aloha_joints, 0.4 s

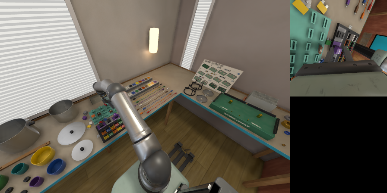R joints 8 64 14 56 -22 92 70, 617 -59 104, -50 -18 -85, -75 -41 53, 31. Torso joints 536. Base. Camera -4 97 773, 56 -47 -68, -65 -76 0
[0.138, 1.124, 0.243, 0.984, -0.388, 1.601, 1.220, 0.29, 0.536, 0.000, 0.000, 0.000]

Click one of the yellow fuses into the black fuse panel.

[0.078, 1.279, 0.054, 0.644, -0.382, 1.531, 1.741, 0.29, 0.536, 0.000, 0.000, 0.000]
